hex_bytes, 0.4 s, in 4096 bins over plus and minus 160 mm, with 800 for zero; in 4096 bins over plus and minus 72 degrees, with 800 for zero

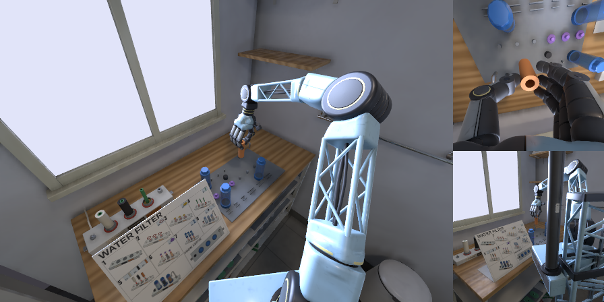R 89 587 777, -11 99 -8, -82 -14 -56, 31, tips 0 -27 176, 30 23 178, 0 27 178, -30 24 178. Base. Camera 1637, 0 64 77, 100 0 0

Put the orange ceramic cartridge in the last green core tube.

66AD317037FA8077A4E4A800800800800800800800800800800800800800800800
